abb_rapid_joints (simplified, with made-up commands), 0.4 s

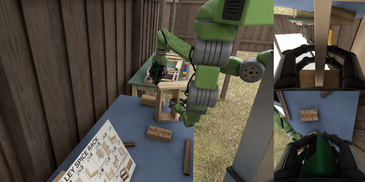R joints -37 39 41 34 127 143 113, 543 170 365, 2 7 -100, 65 76 7, 18, tips 20 -16 145, 18 18 145, -18 18 145, -18 -18 145. L joints -34 0 36 13 21 57 -131, 608 -22 139, 99 -14 1, 14 99 0, 9, tips 18 12 130, 18 -13 130, -18 -13 131, -18 13 131. Torso joints 844. Base. Camera -431 646 790, 85 -30 -43, -32 -95 3
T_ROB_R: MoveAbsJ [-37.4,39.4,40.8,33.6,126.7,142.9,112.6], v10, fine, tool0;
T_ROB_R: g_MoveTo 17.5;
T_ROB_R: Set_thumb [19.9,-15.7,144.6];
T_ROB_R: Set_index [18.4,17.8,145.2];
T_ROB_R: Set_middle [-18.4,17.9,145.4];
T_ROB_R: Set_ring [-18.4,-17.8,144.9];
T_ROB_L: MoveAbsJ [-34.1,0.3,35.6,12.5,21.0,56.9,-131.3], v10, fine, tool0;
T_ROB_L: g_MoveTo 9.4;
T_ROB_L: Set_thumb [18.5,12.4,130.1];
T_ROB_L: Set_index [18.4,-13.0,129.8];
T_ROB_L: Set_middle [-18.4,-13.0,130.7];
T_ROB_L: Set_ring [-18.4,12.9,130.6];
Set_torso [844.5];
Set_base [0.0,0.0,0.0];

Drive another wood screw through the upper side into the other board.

T_ROB_R: MoveAbsJ [-43.6,19.4,48.4,41.9,128.6,137.6,104.4], v300, fine, tool0;
T_ROB_R: g_MoveTo 2.9;
T_ROB_R: Set_thumb [18.6,13.0,128.7];
T_ROB_R: Set_index [18.4,-23.4,119.9];
T_ROB_R: Set_middle [-18.4,-23.9,119.5];
T_ROB_R: Set_ring [-18.4,23.2,119.9];
T_ROB_L: MoveAbsJ [-34.0,0.0,36.2,12.4,21.4,56.1,-131.3], v10, fine, tool0;
T_ROB_L: g_MoveTo 0.0;
T_ROB_L: Set_thumb [18.5,-7.9,113.8];
T_ROB_L: Set_index [19.4,18.9,91.9];
T_ROB_L: Set_middle [-17.4,19.9,103.6];
T_ROB_L: Set_ring [-17.4,-19.3,108.1];
Set_base [0.1,0.1,0.0];
